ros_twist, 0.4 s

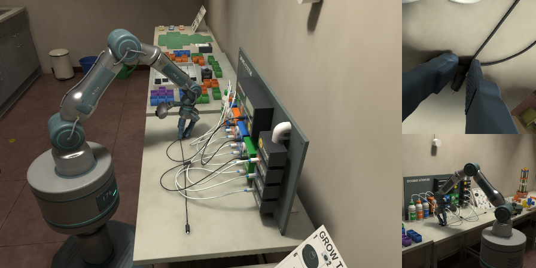R 372 366 24, -18 -18 -97, -67 -70 25, 17. Base. Camera 821 -758 849, -24 79 -56, 96 30 1

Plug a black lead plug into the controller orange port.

twist: {linear: {x: -0.009, y: 0.007, z: -0.003}, angular: {x: 0.05, y: 0.05, z: -0.25}}
gripper: {position: 0.018}
cmd_vel: {linear: {x: 0.000, y: 0.000}, angular: {z: 0.000}}
